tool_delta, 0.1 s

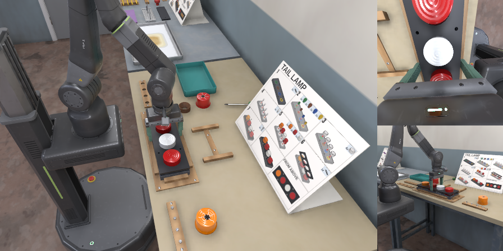R -85 712 703, 0 100 0, -97 0 -25, 100. Base. Camera 760, 0 69 73, 100 0 0

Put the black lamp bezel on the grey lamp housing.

R500499510500500500490 B500500500
